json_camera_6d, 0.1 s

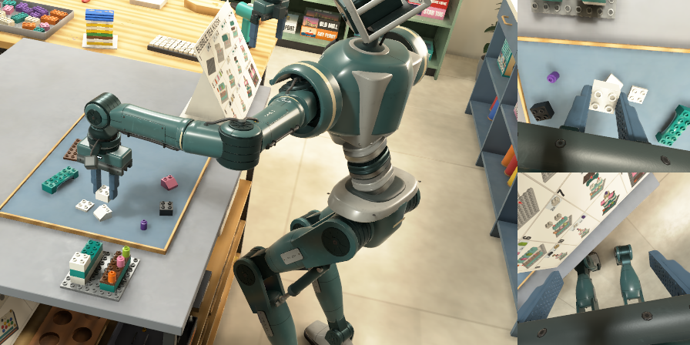R 22 -403 1876, -13 81 56, 66 -35 66, 110. L -347 41 1412, -12 81 57, -93 -29 21, 30. Base. Camera 979, 13 -81 -57
{"right": {"position": [0.022, -0.403, 1.876], "rotation": [-0.736, -0.461, 0.495, 0.664, -0.351, 0.660], "gripper": 0.110}, "left": {"position": [-0.347, 0.041, 1.412], "rotation": [-0.338, 0.504, -0.795, -0.933, -0.291, 0.212], "gripper": 0.030}, "base": [0.000, 0.000, 0.000]}

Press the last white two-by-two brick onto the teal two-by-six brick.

{"right": {"position": [0.022, -0.403, 1.877], "rotation": [-0.736, -0.461, 0.495, 0.664, -0.352, 0.660], "gripper": 0.110}, "left": {"position": [-0.349, 0.076, 1.367], "rotation": [-0.272, 0.523, -0.808, -0.954, -0.255, 0.156], "gripper": 0.019}, "base": [0.000, 0.000, 0.000]}
